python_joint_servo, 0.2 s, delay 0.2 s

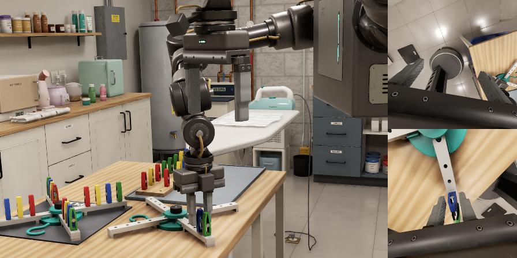R joints 83 1 -114 98 -67 -11 68, 422 -25 53, 0 0 -100, -88 -48 0, 28. L joints 137 48 -120 136 -73 25 -149, 383 312 355, 0 0 -100, 60 -80 0, 110. Torso joints 839. Base. Camera 400 1124 469, 2 -98 -17, -100 -2 -3
right.servo_j([1.444, 0.014, -1.994, 1.705, -1.164, -0.185, 1.185])
right.gripper.move(0.028)
left.servo_j([2.384, 0.835, -2.099, 2.372, -1.268, 0.440, -2.609])
left.gripper.move(0.110)
torso.move(0.839)
base.move(0.000, 0.000, 0.000)

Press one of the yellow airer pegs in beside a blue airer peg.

right.servo_j([1.539, 0.081, -1.936, 1.822, -1.218, -0.126, 1.198])
left.servo_j([2.383, 0.832, -2.098, 2.374, -1.267, 0.439, -2.604])
